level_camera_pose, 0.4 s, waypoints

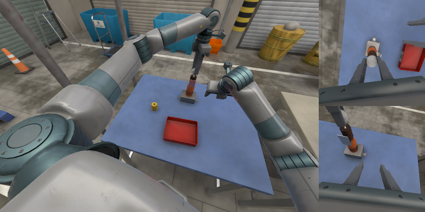R 298 459 464, 13 83 54, 97 0 -23, 57. L 216 397 616, 0 100 0, 7 0 -100, 36. Base. Camera 648, 0 77 64, 100 0 0
R575615366513583554597500477057 L554599404500600500507500400036 B500500500

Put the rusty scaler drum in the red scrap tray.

R564608380514583554597500476057 L549585416514598511500511401000
